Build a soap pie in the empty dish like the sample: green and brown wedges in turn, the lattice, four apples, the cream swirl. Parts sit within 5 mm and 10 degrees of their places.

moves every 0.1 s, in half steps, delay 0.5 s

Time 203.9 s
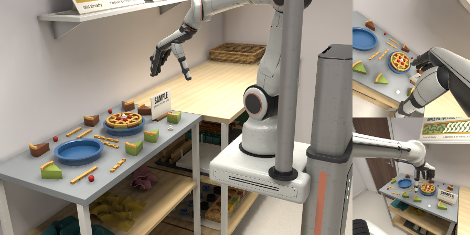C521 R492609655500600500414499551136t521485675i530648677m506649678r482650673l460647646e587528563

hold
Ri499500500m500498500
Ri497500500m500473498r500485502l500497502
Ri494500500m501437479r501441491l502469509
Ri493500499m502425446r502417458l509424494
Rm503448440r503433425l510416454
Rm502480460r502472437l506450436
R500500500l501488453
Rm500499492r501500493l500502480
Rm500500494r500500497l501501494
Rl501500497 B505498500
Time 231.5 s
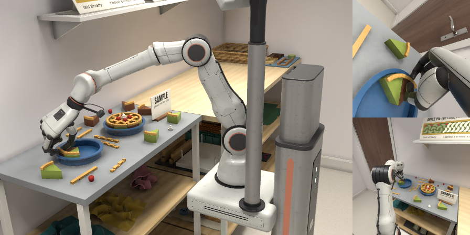C521 R386667602483593532424508436002t524549654i526580657m509564589r486561580l469559572e518575602

Rt500495500i499507500m500499506r500497504l501498504
Rt500497501i499506500m500499508r500495505l500498504
Rt500500501m499500508r500498508l501498508
Rm499500508r500499505l501498506
Rm500500503r500499504l500500504
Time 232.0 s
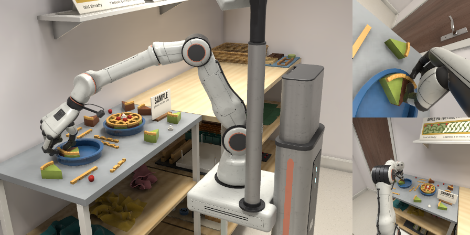C521 R386668602483593532424508436006t525546654i526583657m509564589r486561580l469559572e518575602

Rm500500503r500500503l500500502
Rm500500503r500500503l501500503
Rr500500503l501500502
Rm500500503r500500503l501500502
R503490503r500501502
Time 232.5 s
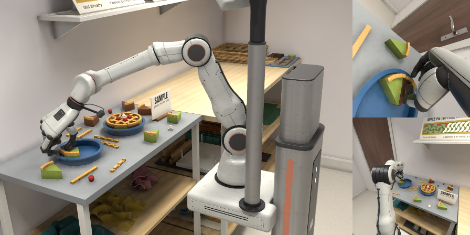C521 R386668602483593532424508436012t524543655i525590657m509563599r486557588l469556580e518575602

R503474503m500500502l500499501
R515462507497498500500
R534458515497496497500
R558468530494494495500
R583484544491490492500
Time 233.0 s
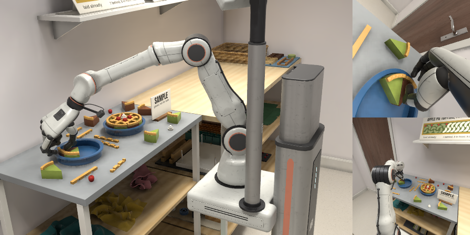C521 R386668602483593532424508436011t524543655i525590657m509562604r486556593l470556584e518575602

R597496552489488491500
R601500553491488489500
R604502553491488489500
R604504553490488487500
R601502553490490487500
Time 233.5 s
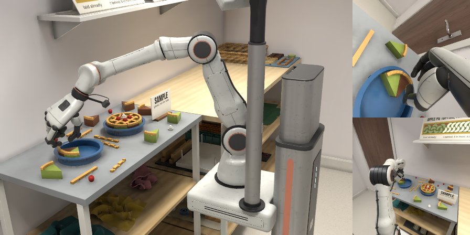C521 R393660605483594530426507433011t524544655i525590657m509562605r486557594l469555585e525572603

R600502552492490485500
R603504552492488485500
R601504553492488485500
R601504553493488484500
R600504552493488484500
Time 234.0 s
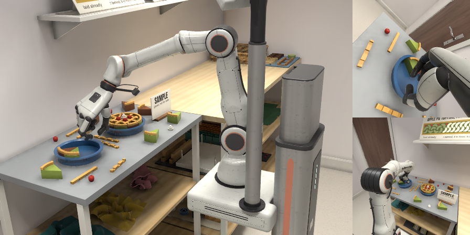C521 R420660619486597519435506424011t524544655i525590657m509562605r486557594l469555585e541568605

R591504547493488484500
R576502540494490485500
R560504532497494487500
R542504522498496490500
R528502513499496492500
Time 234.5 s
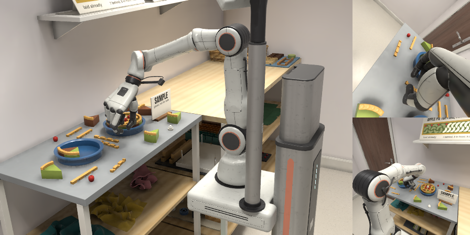C521 R447661632493599511444505417011t524544655i525590657m509562605r486557594l469555585e550567603

hold
hold
hold
hold
hold
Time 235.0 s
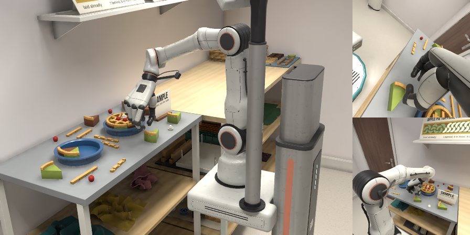C521 R466662641500600505451505413011t524544655i525590657m509562605r486557594l469555585e551567603

R500500500
hold
hold
R502500501
hold
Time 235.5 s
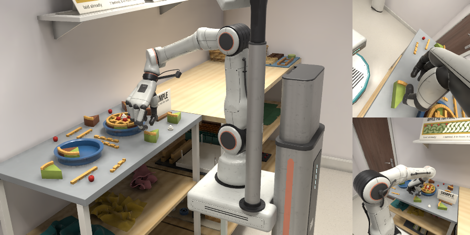C521 R468662642502600506452506412011t524544655i525590657m509562605r486557594l469555585e551567604

hold
R504508501
R506518502
R506524502
R506526502498498499500
R503524503
R502520501
R501514498
R501510498
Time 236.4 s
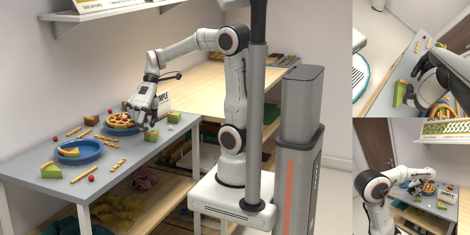C521 R468665642502600506452506412011t524544655i525590657m509562605r486557594l469555585e550567604

hold
hold
hold
Rt500505500i501495500
hold
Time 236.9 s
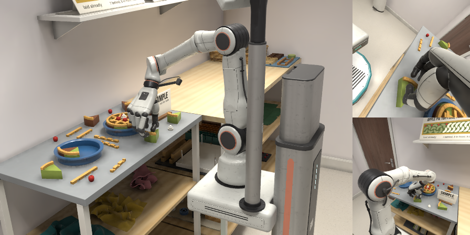C521 R468670642503600505453506412011t524544655i525590657m509562605r486557594l469555585e548568606

Ri501495500
Rt500498500i500495500
Rt500497500i500495500
Ri500495500
Rt500502499i500498498l501500499
R502500501t501507498i501496497m500500497r500500497l501501497
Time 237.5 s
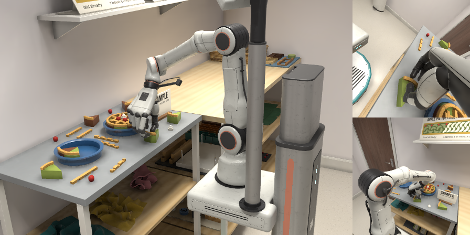C521 R468671642503600505453506412005t524548655i526586657m509562605r486557594l469555585e548568606

Rt501510497i501494496m500499495r500500496l501501496
Rr500500496l501501496
Ri501493497m500500495r500500496l501501496
Rm500500495r500500496l501501497
Rm500500496r500501496l500501497
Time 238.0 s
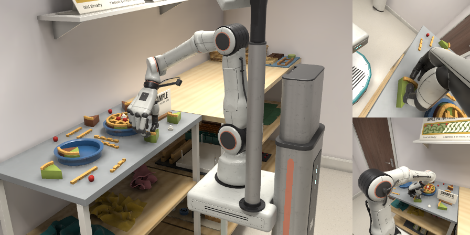C521 R468671642503600505453506412004t524546654i526581656m509562605r486557594l470555584e548568606

Rm500500496r500501496l500500497
Rm500500496r500501496l500501497
R500492500m500500496r499501496l500501497
R500480500m500501496l500501497
R490468497500504500500r499502498l500501498
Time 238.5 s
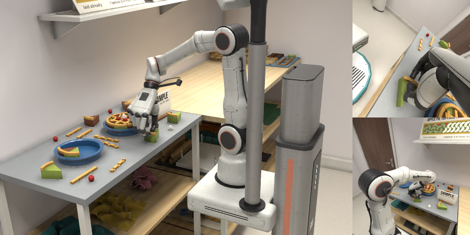C521 R468671643503600505453506412001t525549654i526581656m509562597r486557587l470557578e548568606

R475460492500512500500
R453462484500520500500m500501499r500502499
R430474478500528500500
R412484474500534500500
R407488471500536503500
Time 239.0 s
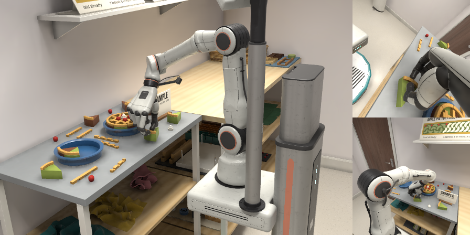C521 R468668643503600505453506412002t525549654i526581656m509562590r486559581l469559573e549568606

R405486470502538504500
R405484470502538504500
R407486471501538506500
R408486470501538506500
R408488470501538506500
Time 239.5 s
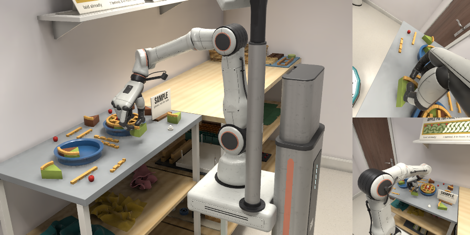C521 R451661637506600504433507426002t525549654i526581656m509564589r486561580l469559572e547568606

R405488470502538504500
R407492471502538504500
R407494471501538506500
R408494473501538506500
R407494471502538504500
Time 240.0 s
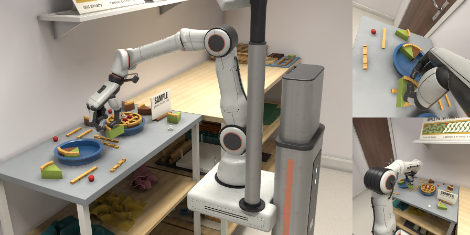C521 R425658629507600502412508454002t525549654i526581656m509564589r486561580l469559572e540569607

R415496474502534504500
R430496478503528505500
R449496483503520505500
R465496489502514504500
R480496496500510503500
